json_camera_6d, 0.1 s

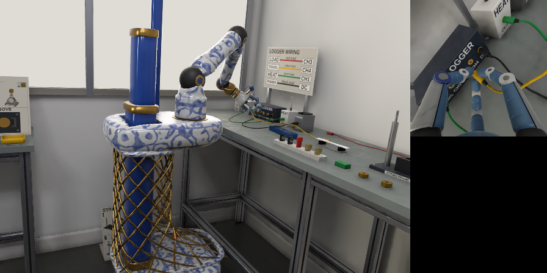R 298 -145 1904, 80 59 14, -54 80 -28, 13, tips 0 -19 147, 10 2 145, -15 2 146. Base. Camera 1190, 7 -97 -23
{"arm": {"position": [0.298, -0.145, 1.904], "rotation": [0.276, -0.148, -0.950, -0.537, 0.796, -0.281], "gripper": 0.013, "thumb": [0.000, -0.019, 0.147], "index": [0.010, 0.002, 0.145], "middle": [-0.015, 0.002, 0.146]}, "base": [0.000, 0.000, 0.000]}

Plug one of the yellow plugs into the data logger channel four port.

{"arm": {"position": [0.311, -0.140, 1.904], "rotation": [0.267, -0.153, -0.951, -0.542, 0.793, -0.280], "gripper": 0.000, "thumb": [0.000, -0.020, 0.147], "index": [-0.004, -0.001, 0.138], "middle": [0.000, 0.001, 0.139]}, "base": [0.000, 0.000, 0.000]}
